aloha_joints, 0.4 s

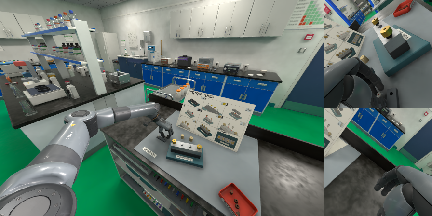R joints 36 125 -45 112 -77 41 -154, 489 -414 221, 0 1 -100, 97 -22 0, 56, tips 17 11 124, 27 83 125, 6 83 124, -16 83 121. L joints 64 62 -70 77 124 -56 -65, 629 225 34, 1 -6 -100, -21 98 -6, 13, tips 16 -33 124, 25 -63 125, 6 -62 125, -13 -40 67. Torso joints 605. Base. Camera 133 36 582, 78 34 -52, 40 -92 0
[1.116, 1.082, -1.226, 1.342, 2.171, -0.980, -1.143, 0.13, 0.016, -0.033, 0.124, 0.025, -0.063, 0.125, 0.006, -0.062, 0.125, -0.013, -0.040, 0.067, 0.636, 2.190, -0.789, 1.954, -1.338, 0.721, -2.685, 0.58, 0.017, 0.011, 0.124, 0.027, 0.083, 0.125, 0.006, 0.083, 0.124, -0.016, 0.083, 0.121, 0.605, 0.000, 0.000, 0.000]

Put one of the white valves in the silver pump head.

[1.114, 1.076, -1.224, 1.333, 2.169, -0.979, -1.147, 0.01, 0.016, -0.039, 0.124, 0.025, -0.059, 0.125, 0.006, -0.054, 0.125, -0.013, -0.040, 0.067, 0.636, 2.190, -0.788, 1.954, -1.339, 0.722, -2.685, 0.58, 0.017, 0.011, 0.124, 0.027, 0.082, 0.125, 0.006, 0.083, 0.124, -0.015, 0.084, 0.121, 0.604, 0.000, 0.000, 0.000]
